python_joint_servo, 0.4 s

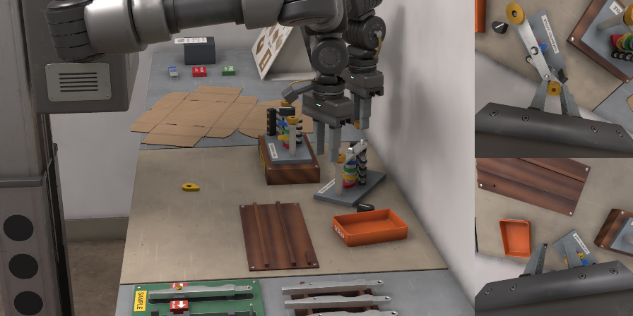R joints 100 10 -113 94 -69 9 143, 523 -95 137, -1 -1 -100, -50 87 0, 36. L joints 95 -1 -109 55 -77 14 166, 626 73 142, 1 0 -100, -34 94 0, 26. Torso joints 762. Base. Camera 264 -1599 730, 5 93 -37, 100 -6 -2
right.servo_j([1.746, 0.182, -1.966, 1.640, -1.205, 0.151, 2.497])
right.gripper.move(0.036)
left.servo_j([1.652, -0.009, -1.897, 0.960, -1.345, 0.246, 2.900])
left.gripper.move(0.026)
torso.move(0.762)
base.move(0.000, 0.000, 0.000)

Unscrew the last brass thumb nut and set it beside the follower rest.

right.servo_j([1.724, 0.057, -1.952, 1.417, -1.228, 0.208, 2.656])
left.servo_j([1.685, 0.173, -2.008, 1.209, -1.213, 0.250, 2.296])
left.gripper.move(0.016)
torso.move(0.761)
